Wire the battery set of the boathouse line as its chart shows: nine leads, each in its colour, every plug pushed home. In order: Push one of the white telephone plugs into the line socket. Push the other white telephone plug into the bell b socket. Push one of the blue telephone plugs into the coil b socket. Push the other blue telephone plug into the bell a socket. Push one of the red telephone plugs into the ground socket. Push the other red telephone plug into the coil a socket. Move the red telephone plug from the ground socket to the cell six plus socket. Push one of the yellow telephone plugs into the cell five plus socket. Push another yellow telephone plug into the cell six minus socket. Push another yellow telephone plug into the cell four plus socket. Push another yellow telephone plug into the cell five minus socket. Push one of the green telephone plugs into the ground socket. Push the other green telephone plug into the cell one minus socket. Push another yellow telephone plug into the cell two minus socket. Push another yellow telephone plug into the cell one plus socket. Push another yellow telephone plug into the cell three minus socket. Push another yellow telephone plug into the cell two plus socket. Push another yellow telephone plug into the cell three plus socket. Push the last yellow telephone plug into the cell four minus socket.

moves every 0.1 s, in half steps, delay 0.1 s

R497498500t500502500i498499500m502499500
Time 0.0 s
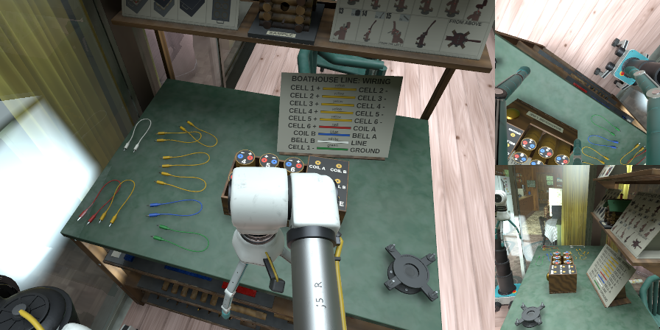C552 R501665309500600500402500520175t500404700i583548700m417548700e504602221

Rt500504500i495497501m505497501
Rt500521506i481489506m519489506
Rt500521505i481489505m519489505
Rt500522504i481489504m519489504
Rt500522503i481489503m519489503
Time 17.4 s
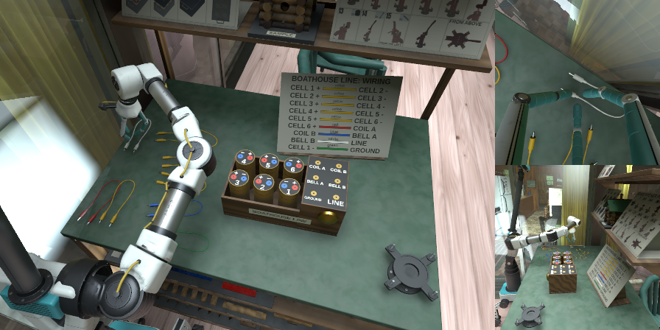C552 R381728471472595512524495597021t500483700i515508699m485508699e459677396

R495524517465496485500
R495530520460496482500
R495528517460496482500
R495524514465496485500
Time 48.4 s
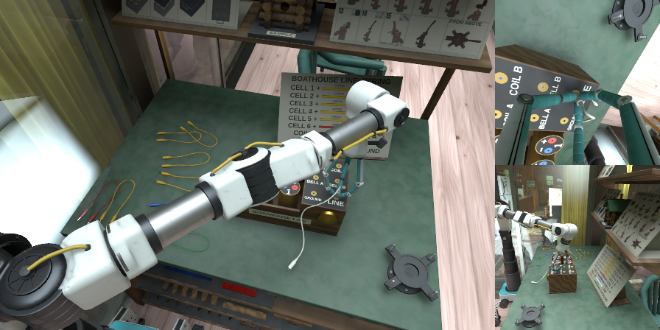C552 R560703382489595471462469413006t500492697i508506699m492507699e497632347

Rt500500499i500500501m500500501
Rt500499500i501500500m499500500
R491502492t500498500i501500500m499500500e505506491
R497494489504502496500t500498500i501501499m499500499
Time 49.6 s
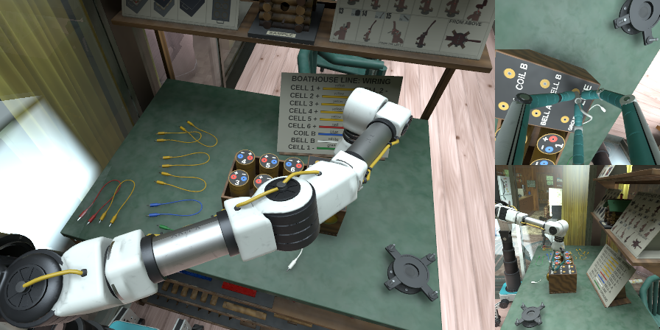C552 R560701382496599488460488409013t500489698i511508699m489508699e511618318

R492486490520500493500
R494484495515500495500
R494482495
R494484497t500503499
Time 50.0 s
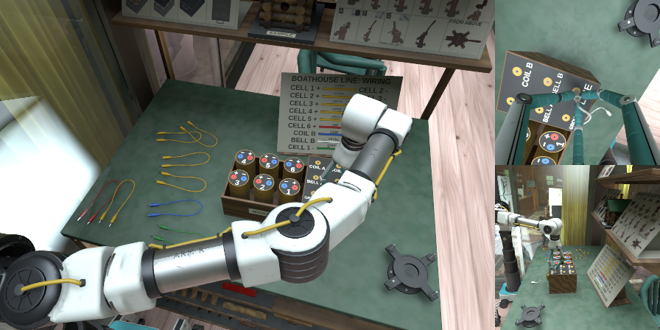C552 R560700382500600499460499408013t500489698i511508699m489508699e513619306

hold
Rt500500499
Rt500499500
hold
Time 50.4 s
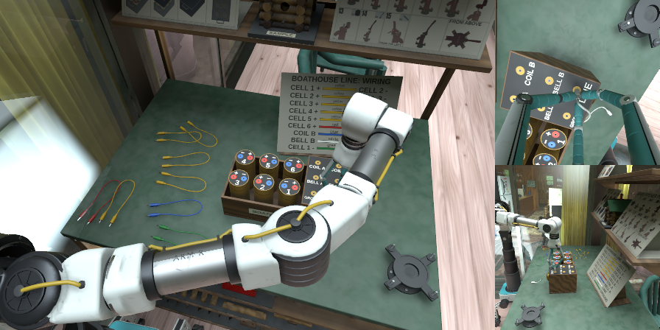C552 R560698382500600499460500408011t500490697i511508699m489508699e513619304

hold
Rt500498501i502501500m498501500
Rt500496501i503501500m497500500
R496496496t500496501
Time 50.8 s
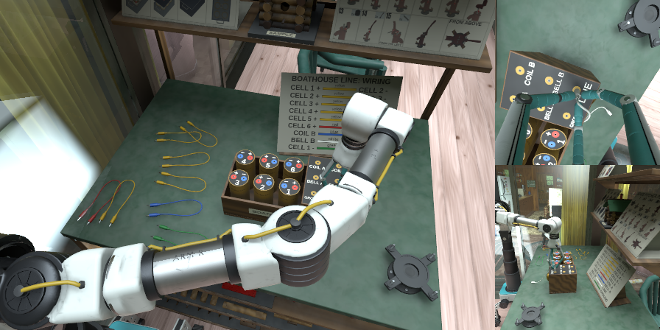C552 R559698382500600499460499408014t500488698i512508699m488509699e513619304

Rt500497501
Rt500498501
Ri501500501
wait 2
Rt500503501i497498500m502498501
Rt500504500i495497499m503498500
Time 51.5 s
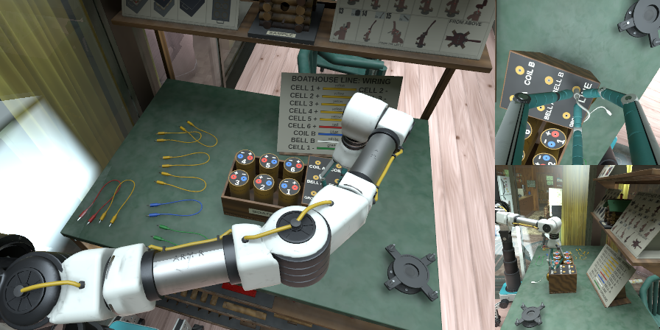C552 R559698382500600499460499408020t500484699i515509700m487508699e514619304

Rt500505500i495497500m504497500
Rt500505500i496497500m505497500
Rt500505499i495497498m506497498
Rt500514494i483490492m518490492
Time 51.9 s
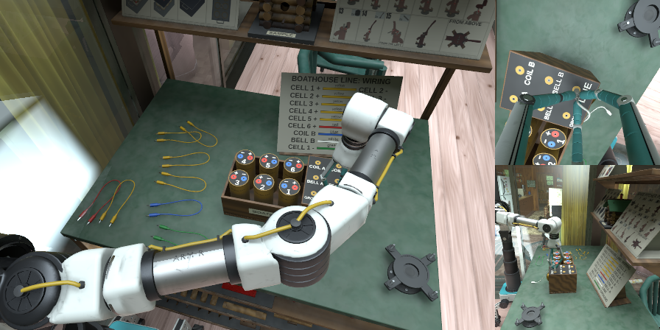C552 R559698382500600499460499408007t500490700i509505700m492505699e514619304

Rt500512495i485491493m514492493
Rt500512496m513492494
Rt500517494i479488491m519488491
Rt500518493i478487489m521488490
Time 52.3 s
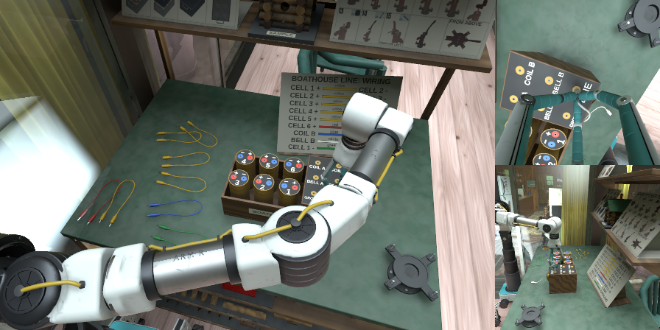C552 R559698382500600499460499408002t500492698i507504698m495503698e514619304

R494498497t500517493i479487490m520488490
R496502496t500516494i480488491m518489492
R497506497t500515494i481489491m517490492
R498510496t500514494i482489491
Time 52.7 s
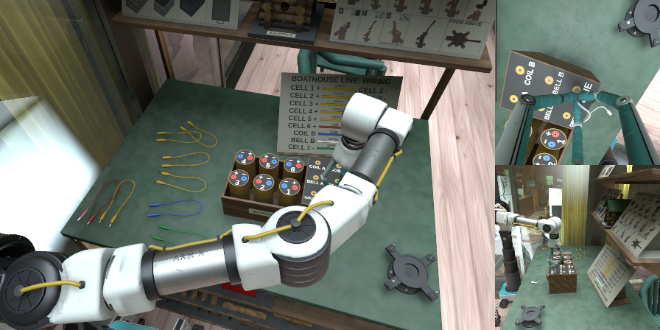C552 R559698382500600500460500408001t500493698i506504698m495503698e514619304

R498514496t500514495i483489492m516490493
R498520496i482488491m517490492
R500524494t500516494i479487491m519488491
R501526496i479487490
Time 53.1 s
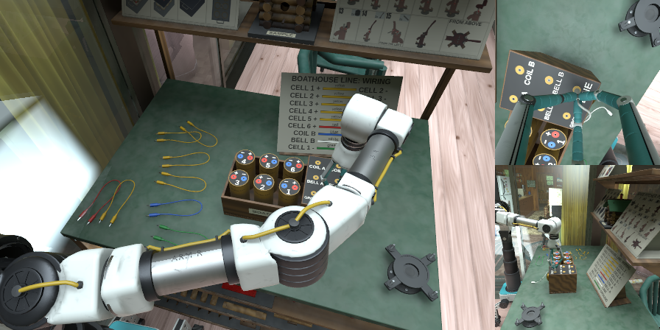C552 R559699382500600500460500408001t500493698i506505698m495503698e513619304

R501528496t500517493i478486490m520488490
R501528496t500518493m521487490
Rt500519493i476485489m522487489
Rt500520492i475485488m523486489
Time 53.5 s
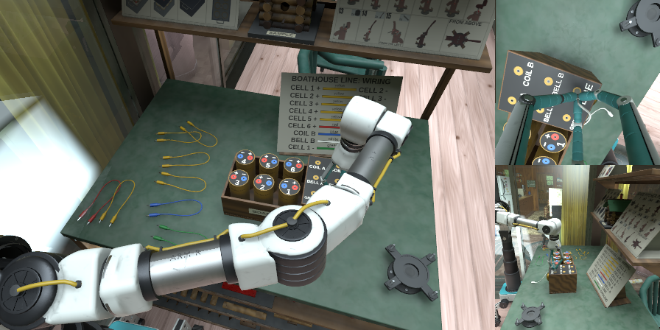C552 R559700382500600500460500408001t500493698i506505698m496503697e513620305

Rt500519492
Rm522486489
hold
Rt500520492i475484487m523486488
Ri474484487m524486488
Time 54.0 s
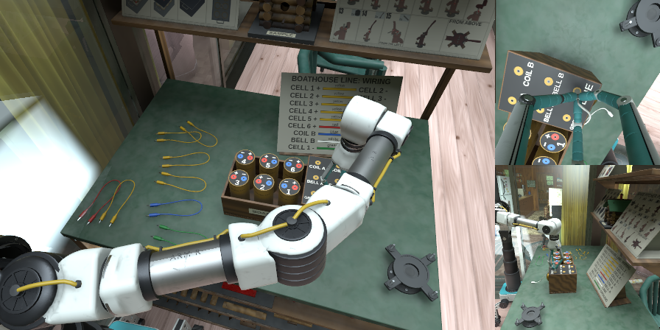C552 R559700382500600500460500408001t500493698i506505698m496503697e513620305

R500512494t500516494i479487490m519488491
R498502493t500504498i492494496m506496497
R498498493t500493501i505502501m493504501
Rt500490502i509504502m489506502
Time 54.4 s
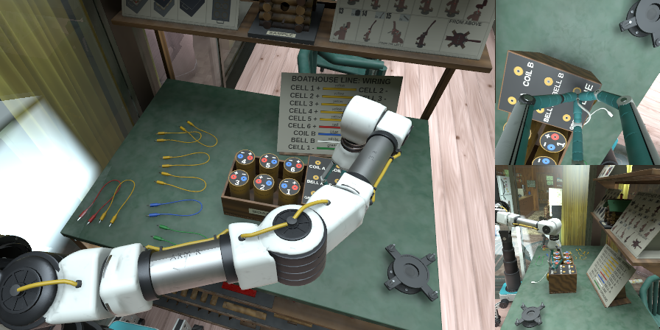C552 R559700382500600500460500408001t500492698i506504698m495503697e513620305

R498478496t500490502i510505502m489507502
R496448496i506503501m494503501
R488414492500488500500t500499500i501501500m499500500
R476392481499472501500t500501500
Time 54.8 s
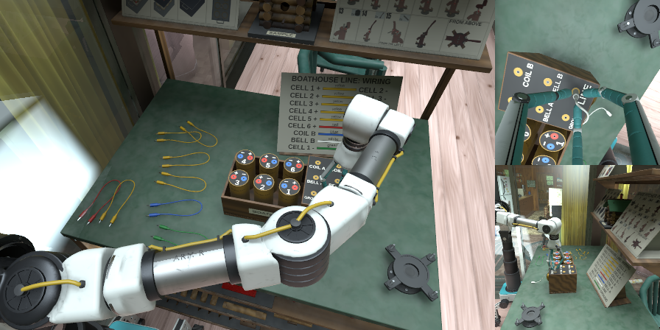C552 R560698381500600499460499408024t500481700i516509700m484509699e514619304

R463404463496446504500
R450436449495422509500
R439474436494404513500
R436496434494396516500
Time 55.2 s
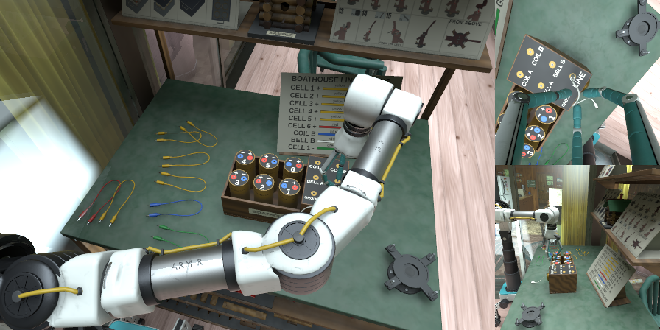C552 R555683377498600498484498401023t500482700i515509699m484509699e514617299

R435504432495394517500
R435506432497394519500
R433508431499394518500
R434508429501394520500
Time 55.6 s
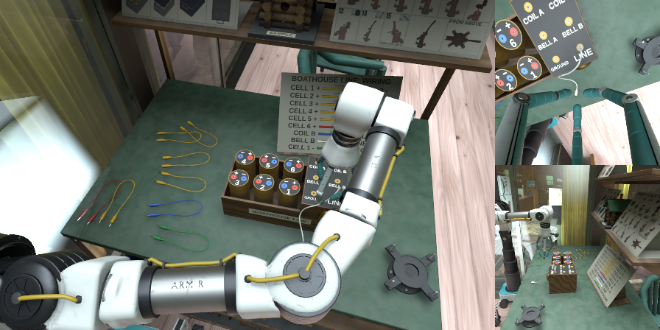C552 R545683366493599492543496410023t500482700i515509699m484509699e514621289

R436512431501394523500
R439514436503396524500
R445524444504396525500
R455534454505396527500
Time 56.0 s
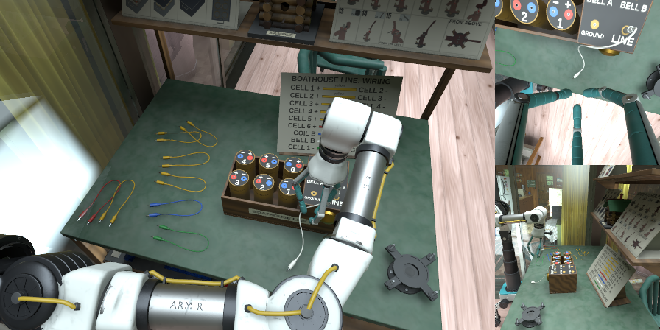C552 R534685354488598487587504451023t500482700i515509699m484509699e514626280

R466548466507396528500
R479564478507396531500
R490584491510398531500
R497602497511400532500
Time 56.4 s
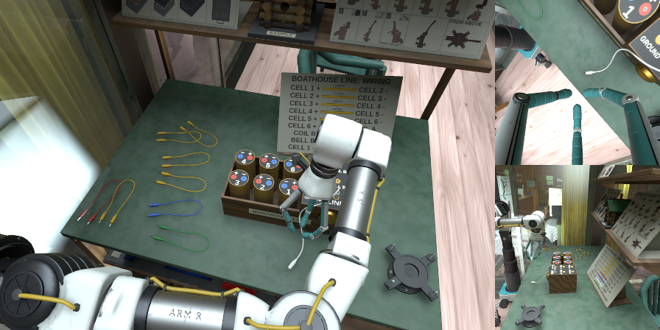C552 R528692347482597481598520509023t500482700i515509699m484509699e513629276

R501620501511416526500
R503632503511438521500
R503640503508462512500
R503640503
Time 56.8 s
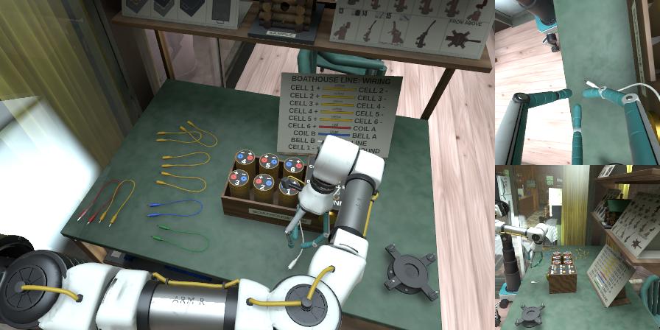C552 R528711347477594476576533556023t500482700i515509699m484509699e514628281

R501622501
R501598501
R500562500
R497532497
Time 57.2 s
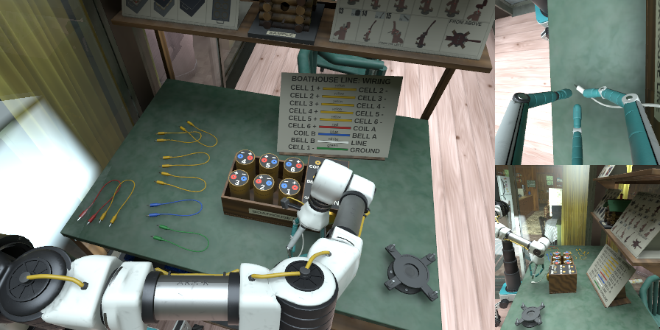C552 R529732348476594475571534562023t500482700i515509699m484509699e515630288

hold
hold
hold
R494514495501494501500
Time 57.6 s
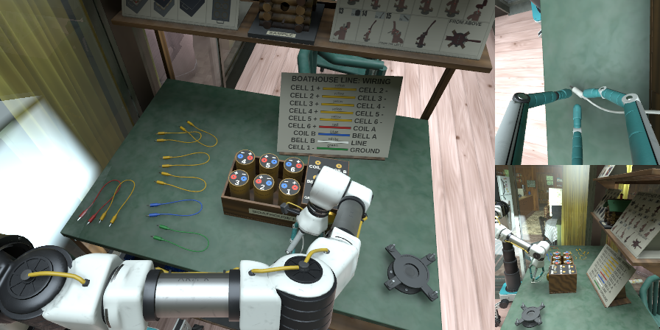C552 R529737348477594476571533562023t500482700i515509699m484509699e515630289

R491530492503488503500
R492538490503488503500
R494532495
R496524496
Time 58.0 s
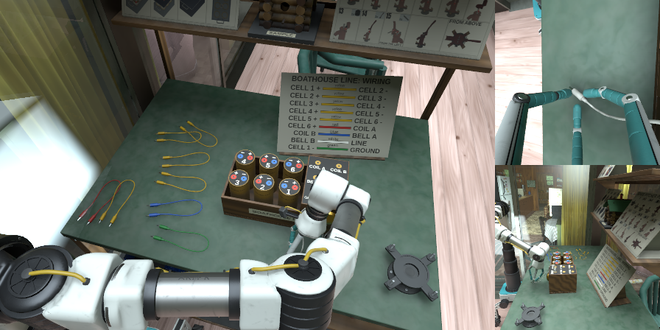C552 R528740347477594476567534566023t500482700i515509699m484509699e515631290

R497518497
R497512497
hold
hold
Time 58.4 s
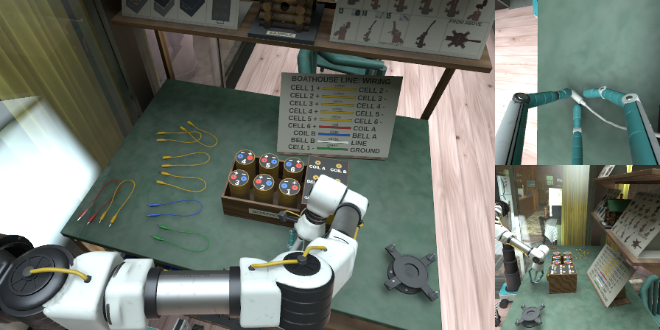C552 R528744347477594476567534567023t500482700i515509699m484509699e515632291

Rt500501499
hold
R497500497t500502500
hold
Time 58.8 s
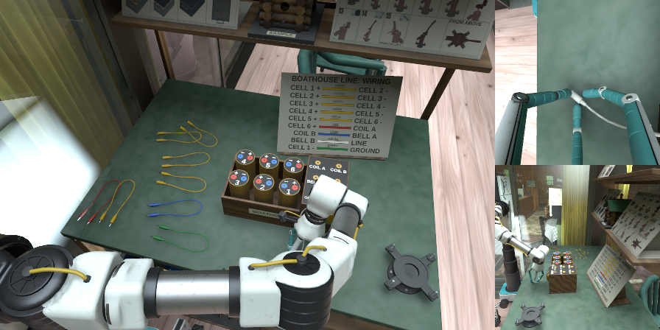C552 R528744347477594476567533567022t500482699i515508699m484508699e515632292

hold
R501482501i501500501
R503464506
R506450511
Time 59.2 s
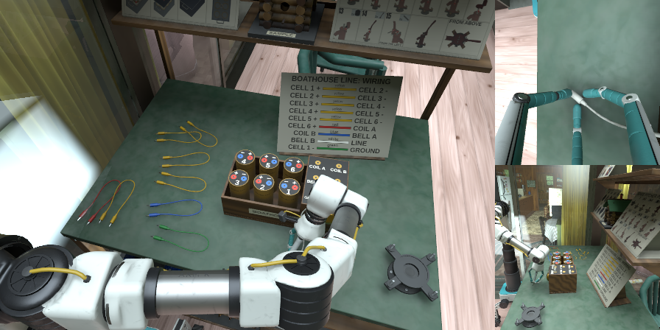C552 R528744347477594476567533567022t500483700i515509699m485508699e515632291

R505450510t500499500i499500500
R503464506
R500480500
hold
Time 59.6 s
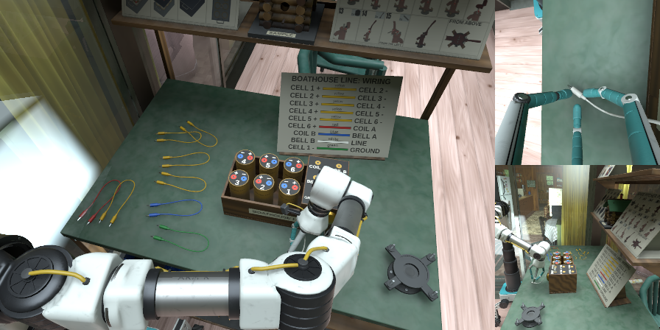C552 R529737349477594476567533567022t500483700i515509700m485508699e515631290

hold
hold
R497498500
hold
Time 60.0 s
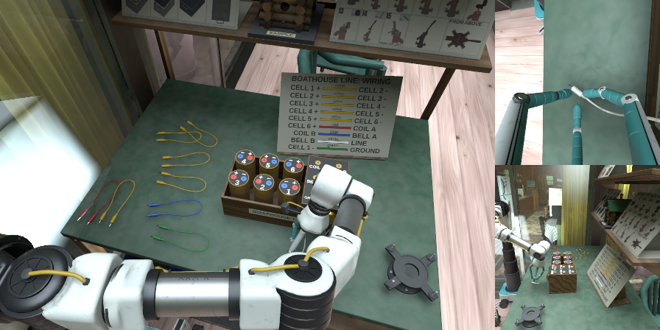C552 R529736349477594476567533567022t500483700i515509700m485508699e515631290

R496502499
R491518492
R487536488501500501500
R487542488
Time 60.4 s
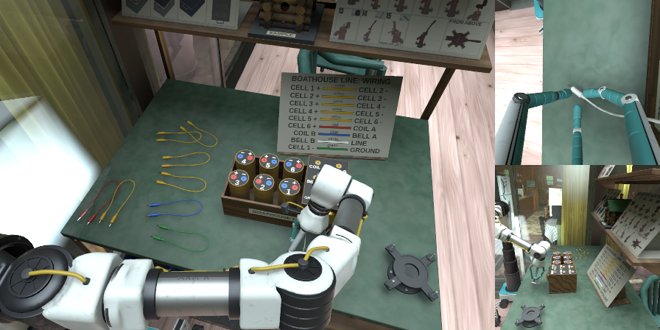C552 R529737349477594476567533567022t500483700i515509700m485508699e515631290

R491536492
R496524496
R497518497
R496510499
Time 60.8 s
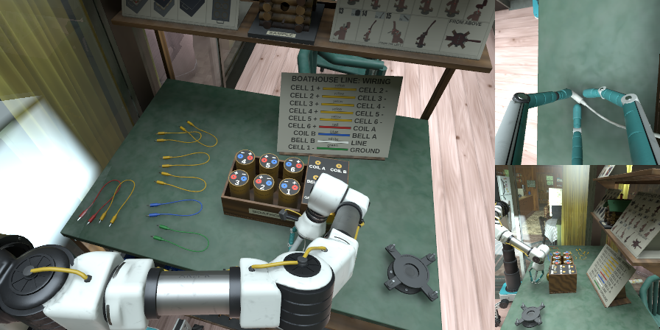C552 R528743348476594476566534567022t500483700i515509700m485508699e515632291

R494506497
R494504495
Ri502501500
R495504493m501501501
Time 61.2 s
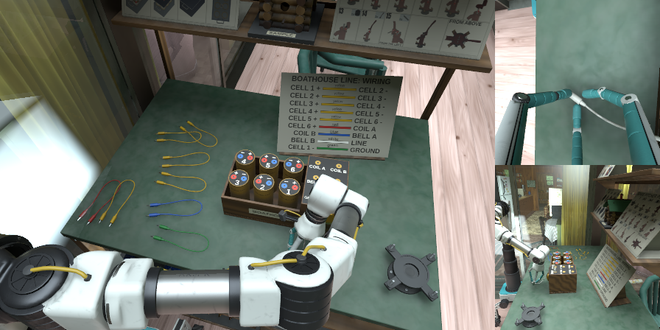C552 R528744348476594477566533567021t500482700i513508699m485508699e515632292

hold
Rt500501500
Ri502500501
Rm499501501
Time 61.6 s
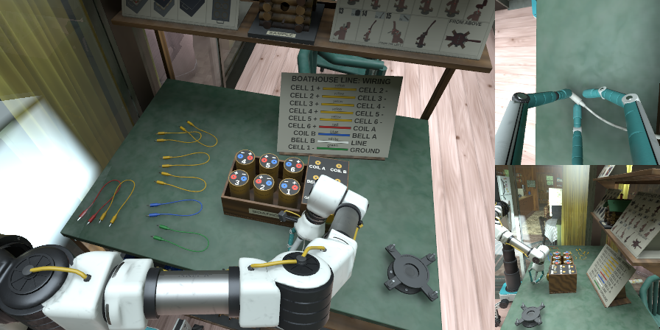C552 R528744348476594477566533567021t500482700i514509699m486508699e515632292

hold
Ri502501501m499502501
hold
R494504495m498502501
hold
Ri503501501
hold
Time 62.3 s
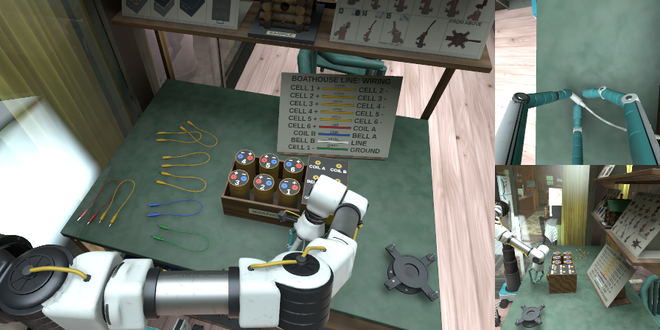C552 R527744348476594477566533567021t500483699i515508699m486508699e515632291

hold
R497504494i496498501m503498501
Ri496499501
Ri496499501m503498501
Ri495500501m504498501
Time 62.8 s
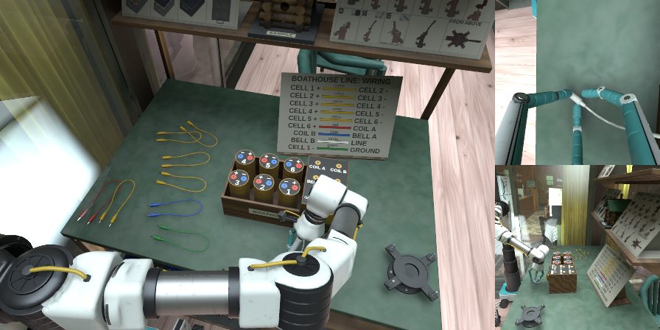C552 R527744348476594477566533567018t500483699i513507700m487507700e515632291

Ri494500500m505499501
Ri494500499m506499500
hold
Ri501500499m503500500
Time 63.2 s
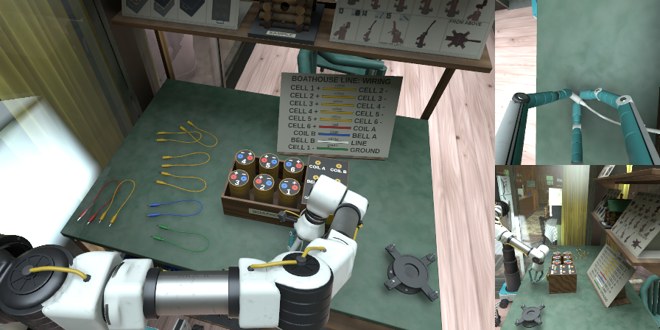C552 R528744347476594477566533567014t500482700i509505701m489505701e515632291

Ri502501499
Ri503501499
Ri501501499m502500500
Ri499500500
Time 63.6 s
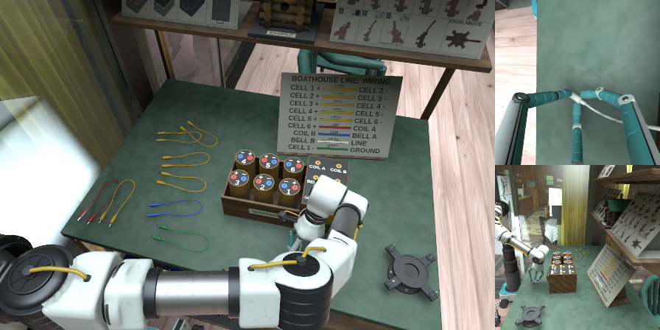C552 R528744347476594477567533567015t500482700i512506700m490505700e515632291

Ri498499500m500501501
hold
R496504496t500505500i497499500m502500500
Rt500506500i496499500
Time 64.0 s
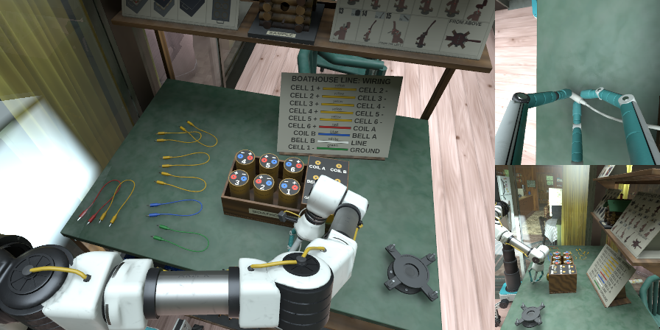C552 R528744347476594477566533567015t500482700i511506700m490505700e514632291

Ri494498500
Rt500506499i494498499
Rt500507498i494497498
hold
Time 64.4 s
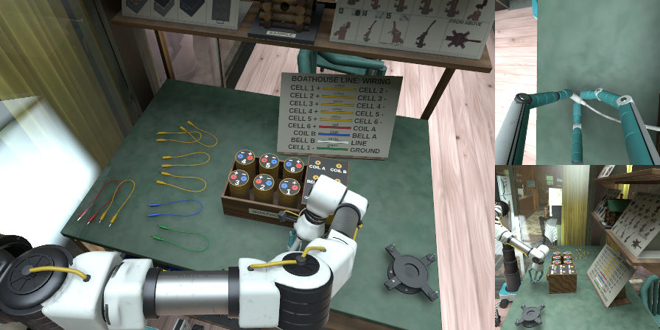C552 R527744347476594477566533567014t500484700i510506700m489505701e515632291

Ri496497498
hold
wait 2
R491488489516500482500t500505498i494496497m507496497
R483472480534500466500t500509497i489493496m512494495
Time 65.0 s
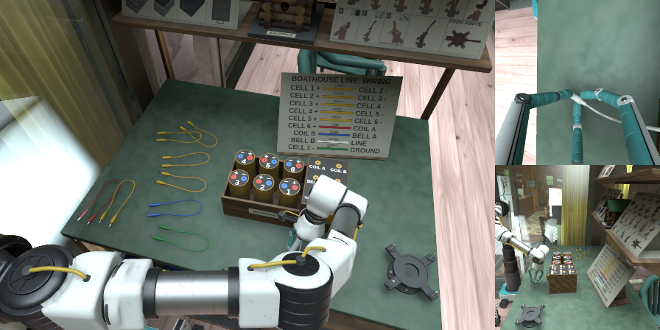C552 R527744347476594477566533567013t500484700i510506700m490506701e514632291

R478462474547500451500i490494496
R473462473553500448500t500508498m511493496e459504316
R474476479554500447500i489496496e450508335
R474490481554500447500e444510354
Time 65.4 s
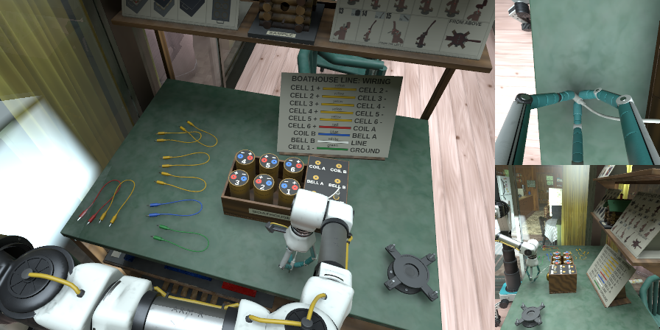C552 R527740345498600498570503571009t500488699i509504700m491505700e511630267

R475498480553500448500e440510367
R475502480552498452500t500504499i490498497m509495496
R481504488537498466500t500502499i492499497m508496497
R487508494522498482500
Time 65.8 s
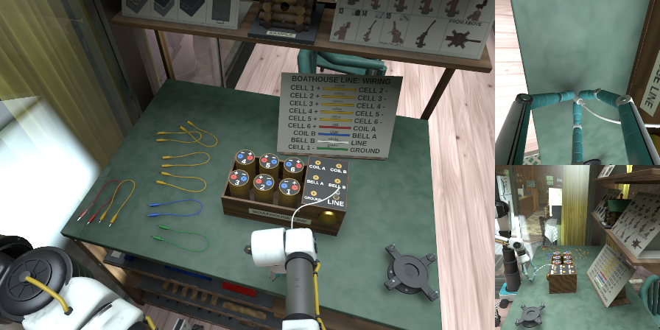C552 R525739344528592527565461565009t500487699i509504700m490505700e502632244

R488508495
R488508489501500499500m510495497
R484506485
R482506481i490498497m509494496
